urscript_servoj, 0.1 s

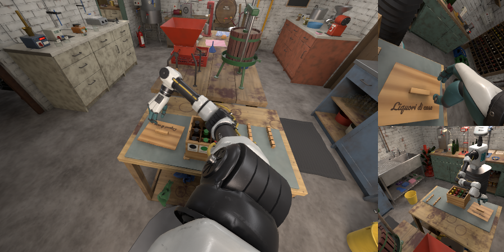R joints 27 54 83 92 -99 -84, 451 -447 146, 18 2 -98, 7 100 4, 38, tips 15 20 124, 23 73 126, 7 74 125, -10 40 66, -21 39 59. Torso joints 355. Base. Head -58 46. Camera 49 -75 657, 34 -59 -73, -85 -53 3
servoj([0.4702, 0.9482, 1.4533, 1.6000, -1.7292, -1.4695])
rq_move(153)
set_thumb([0.015, 0.020, 0.124])
set_index([0.023, 0.073, 0.126])
set_middle([0.007, 0.074, 0.125])
set_ring([-0.010, 0.040, 0.066])
set_little([-0.021, 0.039, 0.059])
set_torso([0.355])
set_base([0.000, 0.000, 0.0000])
set_head([-1.0174, 0.7969])

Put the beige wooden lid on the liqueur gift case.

servoj([0.4638, 0.9224, 1.4010, 1.5906, -1.7513, -1.6823])
rq_move(169)
set_thumb([0.015, 0.023, 0.124])
set_index([0.023, 0.069, 0.125])
set_middle([0.006, 0.070, 0.125])
set_ring([-0.010, 0.041, 0.066])
set_little([-0.021, 0.040, 0.059])
set_base([0.000, 0.000, 0.0001])
